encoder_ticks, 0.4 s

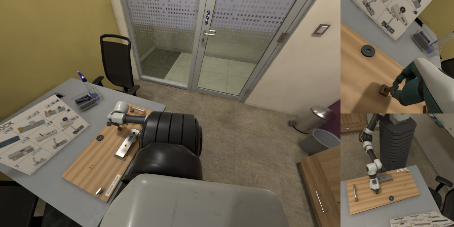R joints -2 39 85 29 -49 16, 434 -501 95, 0 0 -100, 97 -26 0, 0, tips 15 37 124, 16 55 125, 6 45 63, -10 42 56, -22 42 51. Torso joints 448. Base. Head -83 51. Camera 0 -82 796, 7 -62 -78, -99 -12 0
2029,2492,3019,2381,1496,2230,0,15,37,124,16,55,125,6,45,63,-10,42,56,-22,42,51,448,0,0,2048,1102,2626

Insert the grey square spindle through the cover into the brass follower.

1885,2514,3230,2268,1436,2406,0,16,48,120,18,44,120,6,45,63,-11,42,56,-22,42,51,448,0,0,2048,1102,2626
